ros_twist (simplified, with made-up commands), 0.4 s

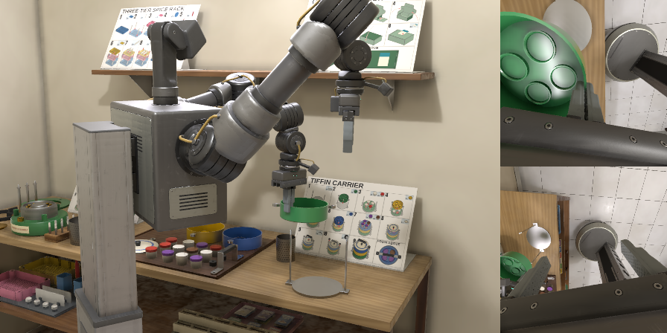R 414 -263 515, 0 0 -100, -64 -77 0, 110. L 480 100 260, -3 -2 -100, -97 -24 3, 2. Camera -431 -1314 715, 47 86 -19, 88 -48 0

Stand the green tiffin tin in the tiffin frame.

right_twist: {linear: {x: 0.000, y: 0.000, z: 0.000}, angular: {x: 0.00, y: 0.00, z: 0.00}}
right_gripper: {position: 0.110}
left_twist: {linear: {x: 0.006, y: -0.094, z: -0.032}, angular: {x: 0.04, y: -0.08, z: -0.71}}
left_gripper: {position: 0.000}
